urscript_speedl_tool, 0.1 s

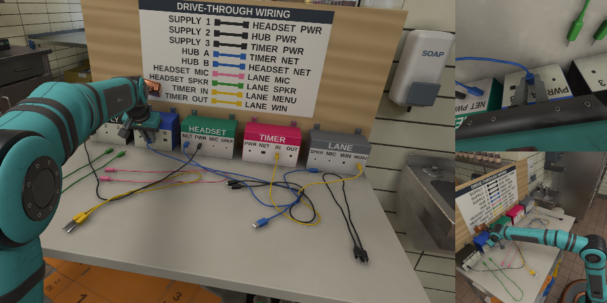R -239 434 910, 8 87 49, -99 0 16, 15. Base. Camera 490, 3 46 89, 100 -6 0

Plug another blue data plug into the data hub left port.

speedl(in_tool([-0.018, -0.002, 0.011, 0.00, 0.00, 0.00]), a=5)
rq_move(255)
set_base([0.000, 0.000, 0.00])
